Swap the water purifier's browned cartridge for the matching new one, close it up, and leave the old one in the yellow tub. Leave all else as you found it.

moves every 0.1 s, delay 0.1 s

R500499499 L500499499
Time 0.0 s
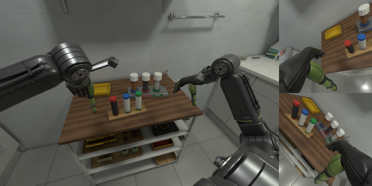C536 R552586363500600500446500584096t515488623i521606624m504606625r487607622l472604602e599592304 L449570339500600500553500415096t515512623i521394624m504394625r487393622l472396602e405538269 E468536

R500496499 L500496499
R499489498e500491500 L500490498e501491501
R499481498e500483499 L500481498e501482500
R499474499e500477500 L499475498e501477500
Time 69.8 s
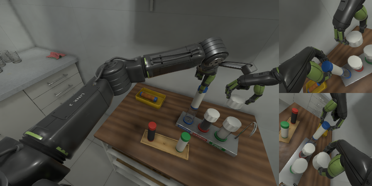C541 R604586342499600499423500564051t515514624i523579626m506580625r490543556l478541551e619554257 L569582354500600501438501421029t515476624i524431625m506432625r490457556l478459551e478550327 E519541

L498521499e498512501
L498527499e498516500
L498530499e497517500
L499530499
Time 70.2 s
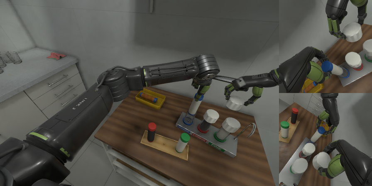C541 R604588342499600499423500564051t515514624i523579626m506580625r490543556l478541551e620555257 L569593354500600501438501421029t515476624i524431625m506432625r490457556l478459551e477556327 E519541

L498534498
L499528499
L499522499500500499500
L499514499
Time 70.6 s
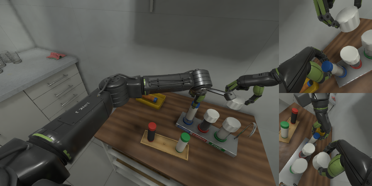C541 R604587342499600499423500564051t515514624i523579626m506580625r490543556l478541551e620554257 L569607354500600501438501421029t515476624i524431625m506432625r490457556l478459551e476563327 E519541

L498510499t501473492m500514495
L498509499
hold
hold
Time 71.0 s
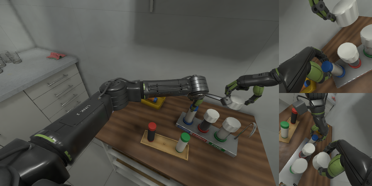C541 R604587342499600499423500564051t515514624i523579626m506580625r490543556l478541551e620554257 L569611354501600501438502421029t514476624i524432625m506432625r490457556l478459551e476566326 E519541

hold
L499500499t501486497i499507499m500507498
Lt500500499i500500501m500501500
Lt500502500i500498500m500498500
Lt500504500i500496500m500496500
Lt500508500i500491499m500491500r500501502l500501501
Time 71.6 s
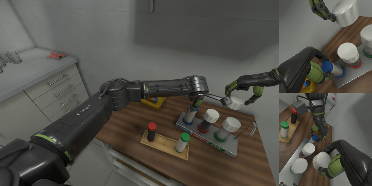C541 R604587342499600499423500564051t515514624i523579626m506580625r490543556l478541551e620554257 L569611354500600501438501421035t514479624i524429626m506429625r490457556l478459551e476566326 E519541

Lt501507500i500491500m500491500r500503503l501502505
Lt501504500i500495500m500495500r500502506l500501504
Lt501500500i500499500r500501504l500501503
L498492500l500501504
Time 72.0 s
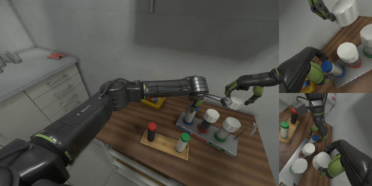C541 R604587342499600499423500564051t515514624i523579626m506580625r490543556l478541551e620554257 L569611354500600501438501421048t514485624i524421625m506422625r490460561l478460555e476566326 E519541

L498482500r500500502l501501504
R494499500500499500500 L488475499500499500500l501500504
R486501502500496500500 L469474496500497500500r500500502e473486511
R474503506500492499500 L451479495500494500500r500500502
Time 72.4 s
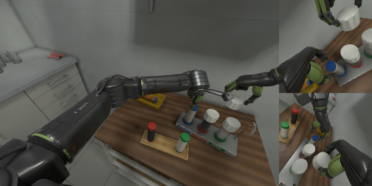C541 R602587342499600499423500563051t515514624i523579626m506580625r490543556l478541551e619554257 L565604353500600501439501421047t515484624i524422625m506422625r490460563l479461559e474563328 E519541

R463505510500487499500 L439488494499492500500r500500502
R455507512500482500500 L436494494499491500500r500500502
R450510513500477500500e475502531 L435497494499490500500
R451511512500477500500 L436497493499490501500
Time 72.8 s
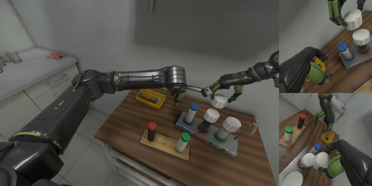C541 R584591348500600499408500540051t515514624i523579626m506580625r490543556l478541551e612556269 L537599351501600501451502413047t515484624i524422625m506422625r490460566l479461560e448561333 E519541

R455510511501480500500 L435496492499490501500e445497496
R466512508500485500500 L437497492499491501500
R478512505500491499500 L440497493499492501500
R489509502501495500500 L451497494499494500500
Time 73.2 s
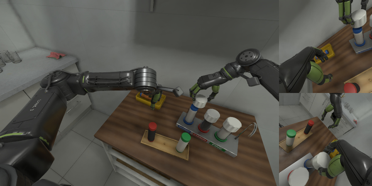C541 R569596352500600500402500518051t515514624i523579626m506580625r490543556l478541551e602558278 L510597348501600501463501407047t515484624i524422625m506422625r490460566l479461560e425560329 E519541

R496505499 L465498495499496500500
R500501499500500500500 L479499497499498501500
hold
L499499499
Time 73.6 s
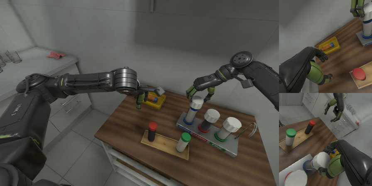C541 R568597352500600500401500516051t515514624i523579626m506580625r490543556l478541551e601559279 L500597347500600500467500406047t515484624i524422625m506422625r490460566l479461560e415560326 E519541

L500499499
R500498498
hold
hold
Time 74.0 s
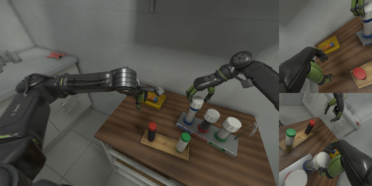C541 R568597352500600500401500516051t515514624i523579626m506580625r490543556l478541551e601559279 L500597347500600500467500406047t515484624i524422625m506422625r490460566l479461560e415560326 E519541

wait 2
R501499499 L501499499
hold
R500499498 L501499499
hold
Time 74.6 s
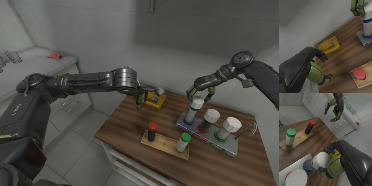C541 R569597352500600500401500516051t515514624i523579626m506580625r490543556l478541551e602559279 L500597347500600500467500406047t515484624i524422625m506422625r490460566l479461560e416560326 E519541

hold
R501506499499500501500
R501514499499500503500
R500516499
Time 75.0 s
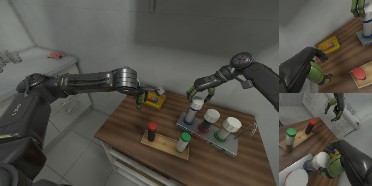C541 R569601352498600499401499516051t515514624i523579626m506580625r490543556l478541551e601561279 L500597347500600500467500406047t515484624i524422625m506422625r490460566l479461560e416560326 E519541

R500514499
R500510498
R500507498
R500506499
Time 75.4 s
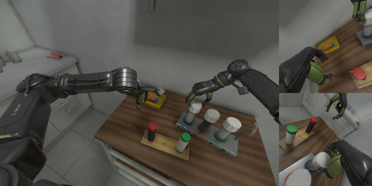C541 R569606352498600499401498516051t515514624i523579626m506580625r490543556l478541551e601563278 L500597347500600500467500406047t515484624i524422625m506422625r490460566l479461560e416560326 E519541

R500505499
R500503499
hold
hold
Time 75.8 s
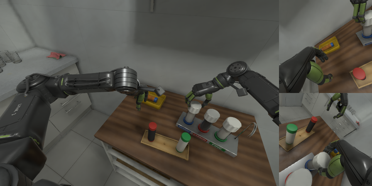C541 R569607353497600499401497516051t515514624i523579626m506579625r490543556l478541551e601564279 L500597347500600500467500406047t515484624i524422625m506422625r490460566l479461560e416560326 E519541

R500502499500514499500e512500490
R500502499499528499500
R501502499500538499500
R501501499500543499500
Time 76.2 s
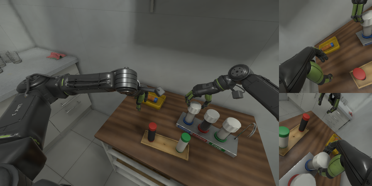C541 R569607352498600499413499549051t515513624i523579626m506579625r490543556l478541551e609565272 L500598347500600500467500406047t515484624i524422625m506422625r490460566l479461560e416561326 E519541

R502500499500544500500e521492477
R502500499500543500500
R501500499500542499500
R501499499500541499500
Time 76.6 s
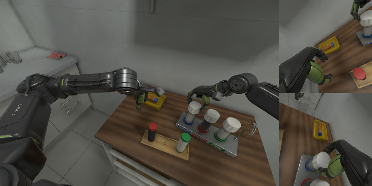C541 R569608352498600499452500588051t515513624i523579626m506579625r490543556l478541551e615562265 L500598347500600500467500406047t515484624i524422625m506422625r490460566l479461560e416561326 E519541

R501499499500541500500
R501499499500544500500
R501498499499550499500
R501498499499554499500
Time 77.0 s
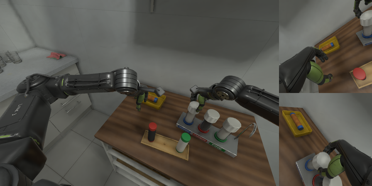C541 R569608352498600499514501599051t515513624i523579626m506579625r490543556l478541551e614560266 L500598347500600500467500406047t515484624i524422625m506422625r490460566l479461560e416561326 E519541

R501498499500555500500
R501497498500555500500
R501497498499555499500e460501532
R500498498498554499500e457491531
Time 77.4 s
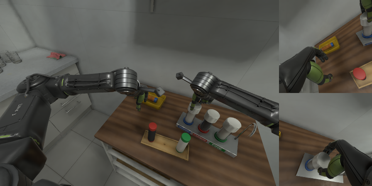C541 R569608352498600499582502557051t515513624i523579626m506579625r490543556l478541551e602561278 L500598347500600500467500406047t515484624i524422625m506422625r490460566l479461560e416561326 E519541

R500497497499555499500e457477527
R501496497500549499500e460474523
R501496497500536500500e469480515 L500499498e499501500
R501496497500521500500e479488509
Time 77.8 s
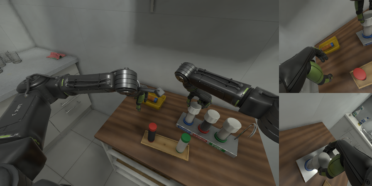C541 R569608352498600498598501481051t515513624i523579626m506579625r490543556l478541551e582552290 L500598347500600500467500406047t515484624i524422625m506422625r490460566l479461560e416560325 E519541

R501496498500509500500t499524496i499490498e489495504
Re496499501
hold
hold
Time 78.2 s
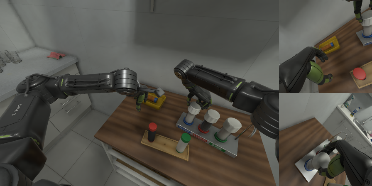C541 R569608352499600498596501473051t515513624i524579625m506579625r490543556l478541551e579551291 L500598346500600500467500406047t515484624i524422625m506422625r490460566l479461560e416560325 E519541

R500499498500500500500
hold
hold
hold
R501497498500498501500t500517498i499493499m500492498
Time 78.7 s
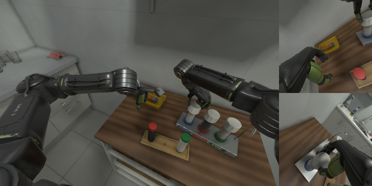C541 R569608352499600498596501472051t514513624i524579625m507579625r490543556l478541551e579551292 L500598347500600500467500406047t515484624i524422625m506422625r490460566l479461560e416560326 E519541

R500496498501496501500t500505500i500498500m500498500e503495499
R500496498501491501500t500499500i500501500m500501500e506488497
R500496498500484500500t500497500i500503500m500503500
R501497498500468500500t499495500i500505500m500505500r500500501
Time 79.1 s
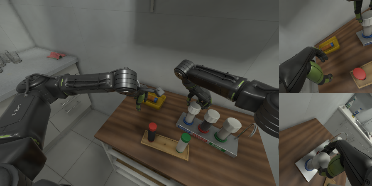C541 R569608352498600499598502478053t515512625i524580625m506581626r490543556l478541551e581549291 L500598347500600500467500406047t515484624i524422625m506422625r490460566l479461560e416560325 E519541

R501499499500453500500i500505500m500505500r500497503l501498503
R501502499500446500500t500498500m500502500r500498506l500498505
R501501499500445500500i500501500r500499504l500499504
R501500499500445500500t501501500r500500503l500500502
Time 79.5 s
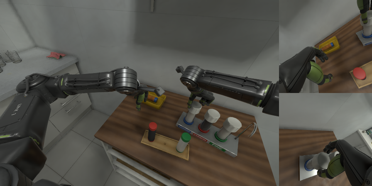C541 R569607352499600499592502539063t514508625i524585625m507585626r490540559l479540554e594545284 L500597347500600500467500406047t515484624i524422625m506422625r490460566l479461560e416560326 E519541

R500500499500445500500r500500502l501500502e537501468
R500500498500447500500r500500502
R501500499500450500500r500500502
R501501499500455501500r500500502l500500502e517506481
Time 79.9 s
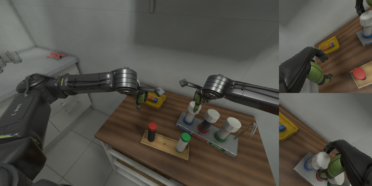C541 R569608352500600499526501597062t515509625i524585625m507585626r490541563l479539557e612546268 L500598347500600500467500406047t515484624i524422625m506422625r490460566l479461560e416560326 E519541

R501500499500460501500r500500502
R500500500500464500500r500500502l500500502
R500500500500465500500
R500500499500465500500
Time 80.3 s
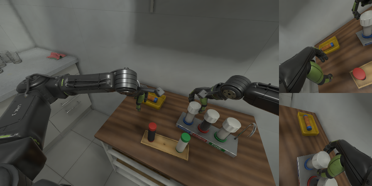C541 R569608352500600499467501594062t515509625i524585625m507585626r490540565l478539559e615549265 L500598347500600500467500406047t515484624i524422625m506422625r490460566l479461560e416561326 E519541

R500500499500464500500
R499500499500461500500e489533513
R499500499499456500500e479539521
R500502497499456499500
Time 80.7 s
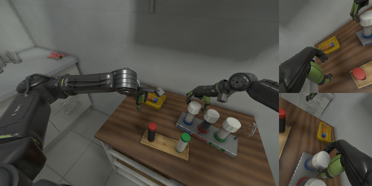C541 R569608352500600500427500568062t515509625i524585625m507585626r490541566l478539559e613557267 L500598347500600500467500406047t515484624i524422625m506422625r490460566l479461560e416561326 E519541

R498500498500461500500
R498498499500472500500
R499498498500486499500
hold
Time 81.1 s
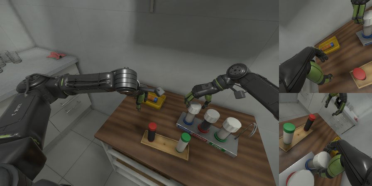C541 R569608352499600500401499517062t515509625i524585625m507585626r490541566l478539559e602563278 L500598347500600500467500406047t515484624i524422625m506422625r490460566l479461560e416560326 E519541

hold
hold
hold
Rt500503500i500496500m500496500
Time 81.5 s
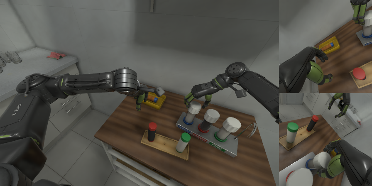C541 R569608352500600500401500516061t515509625i524585625m507585626r490541566l478539559e602563278 L500598347500600500467500406047t515484624i524422625m506422625r490460566l479461560e416560326 E519541

Rt500504500i500495500m500495500
Rt500504500i500495500m500495500
Rt500504500i500495500m500499500
Rt500499500i500495500
Rt500505500i500498500m500496499
Rt500514498i499494499m500492498r500500497l501500498
Rt501523496i499490498m500489497
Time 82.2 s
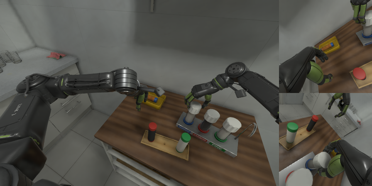C541 R569608352500600500401500516052t515513625i524580625m507580625r490541565l479539559e602562278 L500598347500600500467500406047t515484624i524422625m506422625r490460566l479461560e416560326 E519541

R500499499500501500500i499490499r500500497l501500497
R500499499500511500500t501522496i499488498m499487497r500500497
R500499499501525500500i499488499l501500498
R501499499501536500500r500500497l500500498
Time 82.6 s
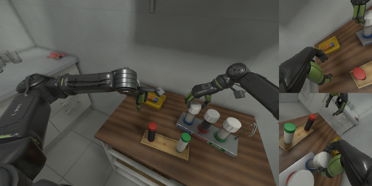C541 R569608352500600500406500533051t516514624i524579625m506580625r490540561l479539556e606563274 L500598347500600500467500406047t515484624i524422625m506422625r490460566l479461560e416560326 E519541

R501499500501542500500
R501499500502544500500r500501497l500500498
R501499500502542500500
R501499500501541501500r500501498l500501498
